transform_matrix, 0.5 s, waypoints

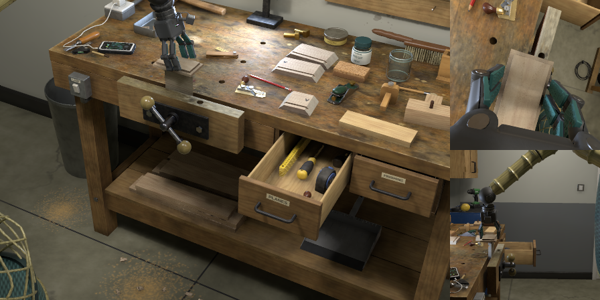R 823 89 1007, 22 -22 -95, -71 -71 0, 80. Camera 413 -1722 2025, 24 77 -59, 96 -29 1
matrix: 0.672 -0.707 0.219 0.823 -0.672 -0.707 -0.220 0.089 0.310 0.001 -0.951 1.007; gripper: 0.080

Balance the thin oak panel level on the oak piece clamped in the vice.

matrix: 0.667 -0.713 0.218 0.825 -0.674 -0.702 -0.232 0.080 0.318 0.008 -0.948 1.006; gripper: 0.070
